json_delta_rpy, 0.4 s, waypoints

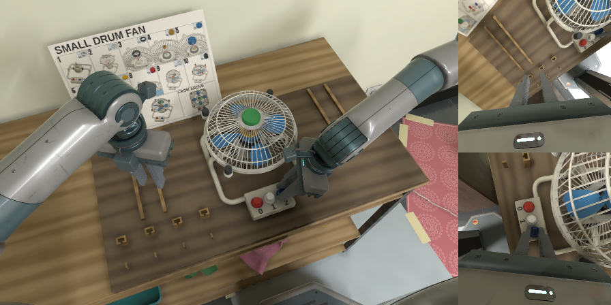R 447 20 54, 12 32 -94, 94 -34 0, 21. L 502 318 221, 0 0 -100, -50 -86 0, 29. Base. Camera 150 250 849, 49 -15 -86, -33 -94 -2

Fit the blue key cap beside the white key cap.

{"right": {"position": {"x": 0.0, "y": 0.0, "z": 4.0}, "rotation": {"roll": 0.5, "pitch": 0.3, "yaw": 0.0}, "grip": 0.28}, "left": {"position": {"x": -0.3, "y": -0.3, "z": 0.3}}, "base": {"forward": 0.3, "left": -0.4, "turn_left": 0.0}}
